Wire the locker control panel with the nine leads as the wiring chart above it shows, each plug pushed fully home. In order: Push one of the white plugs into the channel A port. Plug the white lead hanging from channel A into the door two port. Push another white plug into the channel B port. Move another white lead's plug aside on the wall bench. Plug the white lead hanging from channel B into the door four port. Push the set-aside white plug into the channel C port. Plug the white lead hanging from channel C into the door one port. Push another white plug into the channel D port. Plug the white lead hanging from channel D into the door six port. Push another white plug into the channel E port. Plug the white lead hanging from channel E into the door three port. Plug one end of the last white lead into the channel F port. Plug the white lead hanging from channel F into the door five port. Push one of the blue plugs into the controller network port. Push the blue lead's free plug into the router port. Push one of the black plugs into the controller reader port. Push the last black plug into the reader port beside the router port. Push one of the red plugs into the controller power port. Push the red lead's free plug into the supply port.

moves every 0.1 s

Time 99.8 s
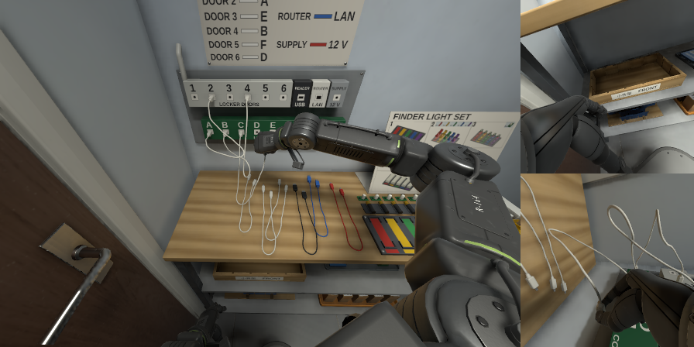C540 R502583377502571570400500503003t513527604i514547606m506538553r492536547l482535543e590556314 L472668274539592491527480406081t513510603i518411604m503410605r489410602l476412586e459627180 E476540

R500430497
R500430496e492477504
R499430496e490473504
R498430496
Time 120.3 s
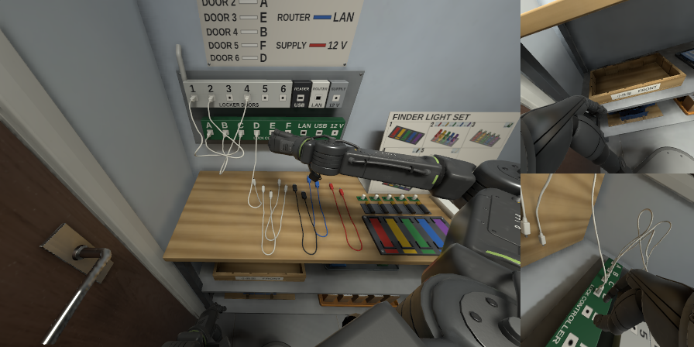C540 R515574374501524597400500501012t513522605i512557606m506536561r492534554l482532549e603558301 L472668274539592491527480406081t513510603i518411604m503410605r489410602l476412586e458627181 E476540

R515548498480495498500r500500501l500500501
R506558504477494498500
R502564506476494499500m500500501l500500501
R501565507476494499500
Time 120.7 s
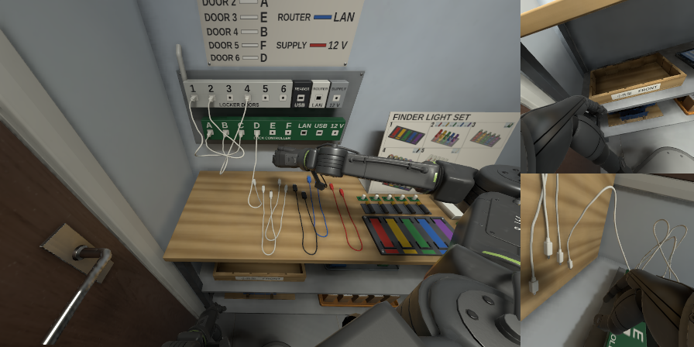C540 R517594374495547588400501494012t513522605i512557606m505536562r492534555l482532550e605559299 L472668274539592491527480406081t513510603i518411604m503410605r489410602l476412586e458627181 E476540

R499563507476494499500
R495559507477494498500e481498522 Le500501500
R482550507481495499500
R468539507487496499500
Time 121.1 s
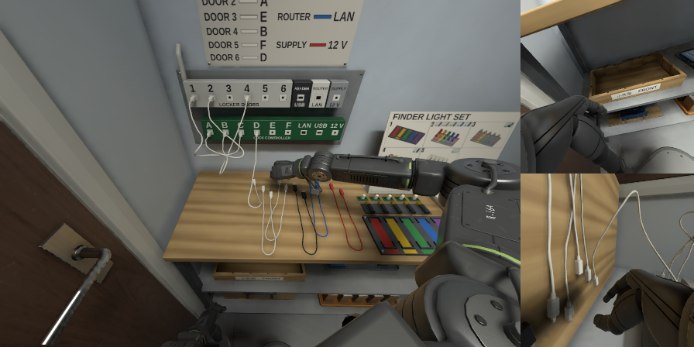C540 R514613377491567574401500487012t513522605i512557606m505536562r492534555l482532550e599560306 L472668274539592491527480406081t513510603i518411604m503410605r489410602l476412586e458627180 E476540

R453526506492498499500
R445516505
R449507503499500500500
R459503502
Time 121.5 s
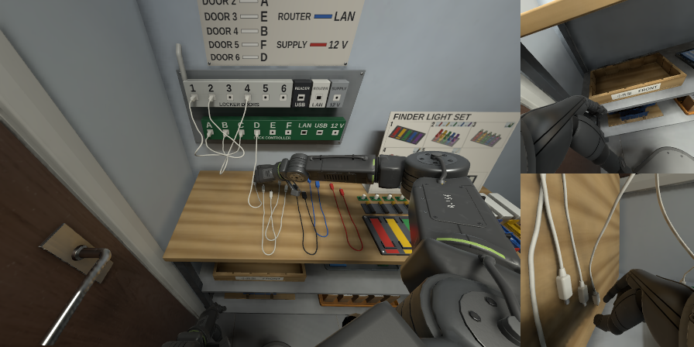C540 R499619379490571570401501486012t513522605i512557606m505536562r492534555l482532550e587563316 L472668274539592491527480406081t513510603i518411604m503410605r489410602l476412586e459627180 E476540

R474500501
R485499500
R493499499
R496499499
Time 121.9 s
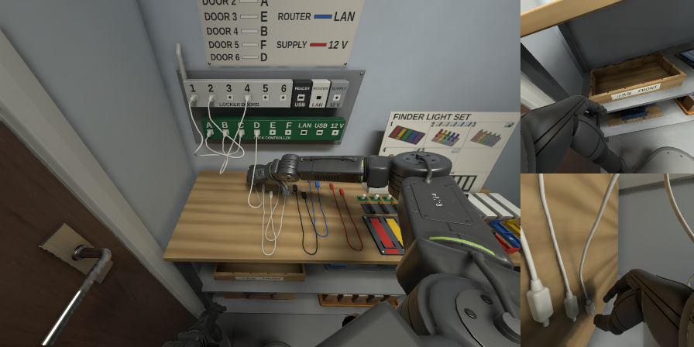C540 R493619379490571570401500486012t513522605i512557606m505536562r492534555l482532550e582564319 L472668274539592491527480406081t513510603i518411604m503410605r489410602l476412586e459627180 E476540

R498499499
hold
hold
R499506501500498500500
R498512504500497500500
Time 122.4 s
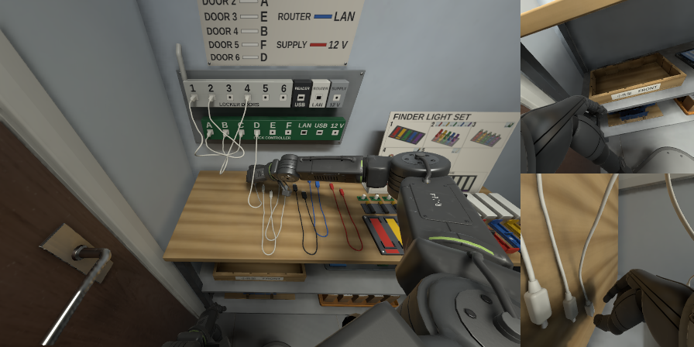C540 R493620379490571570401500486012t513522605i512557606m505536562r492534555l482532550e582565319 L472668274539592491527480406081t513510603i518411604m503410605r489410602l476412586e459627180 E476540

R498516504500497500500
R498515503
R499511500
hold
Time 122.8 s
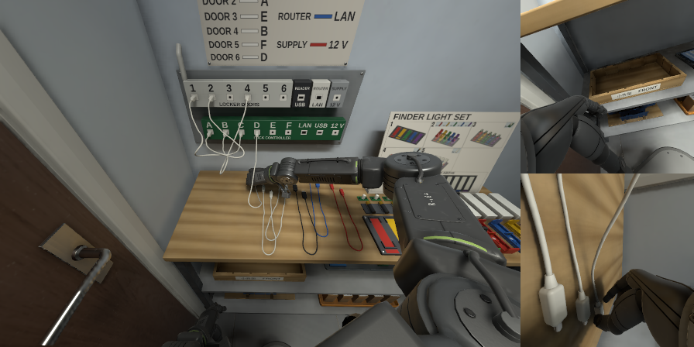C540 R493625381488571570401500483012t513522605i512557606m505536562r492534555l482532550e580566320 L472668274539592491527480406081t513510603i518411604m503410605r489410602l476412586e459627180 E476540

hold
hold
hold
Rt500505500i501493500
hold
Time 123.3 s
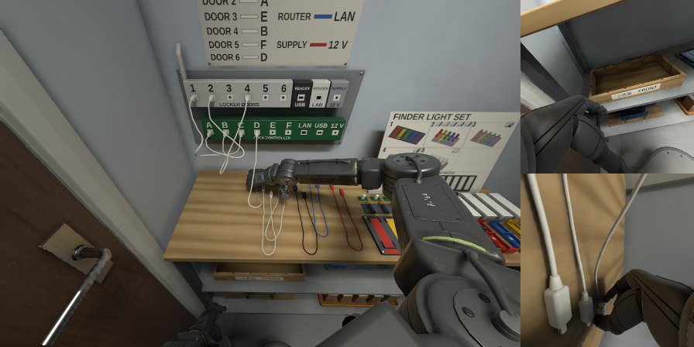C540 R493625381488571570401500483011t513523605i513556606m505536562r492534555l482532550e579566320 L472668274539592491527480406081t513510603i518411604m503410605r489410602l476412586e459627180 E476540

Rt500505500i501493500
Rt500505500i501493500
Rt500505500i501494500
Rt500501500i500497499
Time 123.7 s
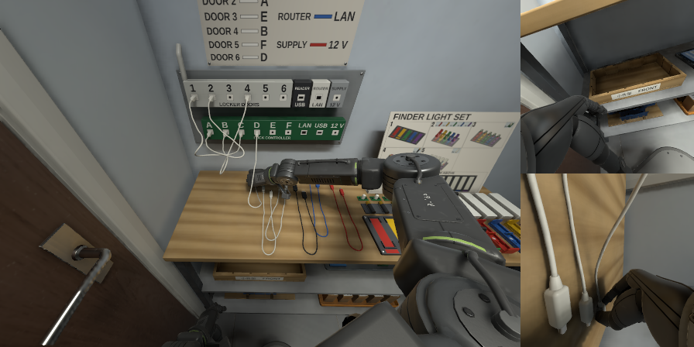C540 R493625381488571570401500483003t513527605i514549607m505536562r492534555l482532550e579566320 L472668274539592491527480406081t513510603i518411604m503410605r489410602l476412586e459627180 E476540

Rt501506498i501493497m500500499
Rt501510496i501489495m500500497r500500497l501500498
Rt501512496
Rt501512496i502489496m500500497
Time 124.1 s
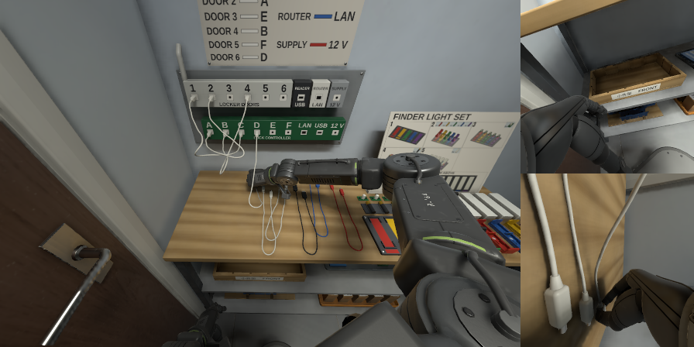C540 R493625381488571570401500483002t513527604i513547605m505537560r492534553l483532548e579566320 L472668274539592491527480406081t513510603i518411604m503410605r489410602l476412586e459627180 E476540

Rm500500497r500500498l501500498
Rr500500498
Rm500500497r500500498l500500498
hold
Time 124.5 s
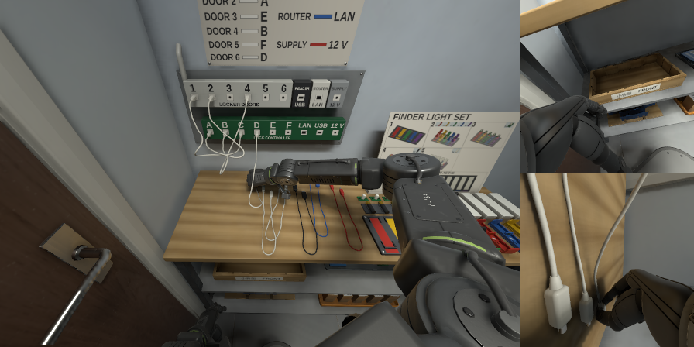C540 R493625381488571570401500483002t513528604i514548606m505537556r492534551l483533546e579566320 L472668274539592491527480406081t513510603i518411604m503410605r489410602l476412586e459627180 E476540

R500497498m500500497r500500498l500500498
R501485496
R506473494500501500500
R521468492500505500500t502511497m500501498r500501498l500501499
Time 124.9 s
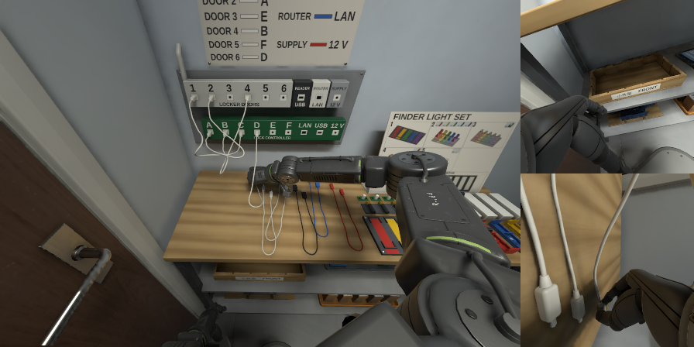C540 R494621380489571570401500484002t513528604i514548606m505537554r492534549l483533544e581565319 L472668274539592491527480406081t513510603i518411604m503410605r489410602l476412586e459627180 E476540

R538471492500509500500
R551473493500513500500
R555472493500514500500
R546461495500512500500
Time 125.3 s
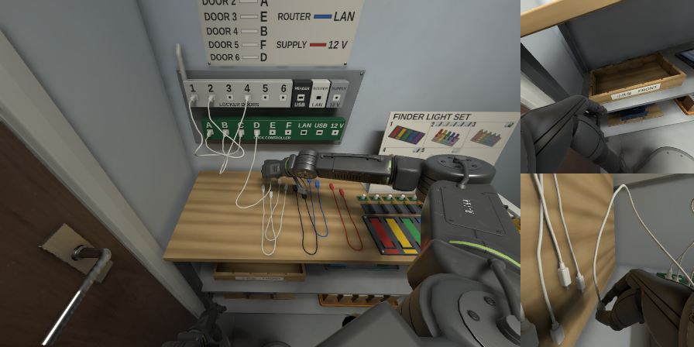C540 R509612378498571571400500497002t513528604i514548606m505538553r492535548l482533544e592562312 L472668274539592491527480406081t513510603i518411604m503410605r489410602l476412586e458627180 E476540

R533450496500508500500
R518440497
R508435498
R502432499e502482497
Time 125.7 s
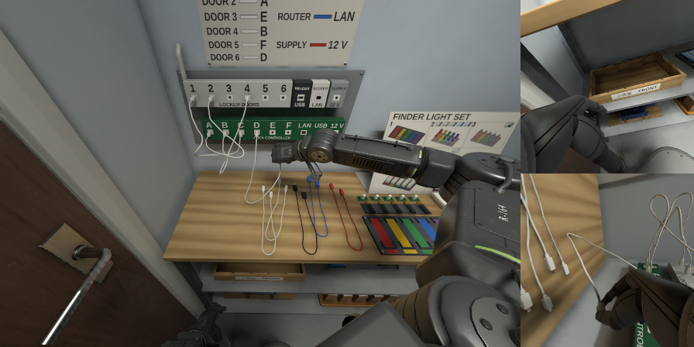C540 R516593377501571571400500502002t513528604i514548606m505538553r492535548l482533544e599557306 L472668274539592491527480406081t513510603i518411604m503410605r489410602l476412586e458627180 E476540

R499431499e499481500
R499431498
R499431498
R499431498
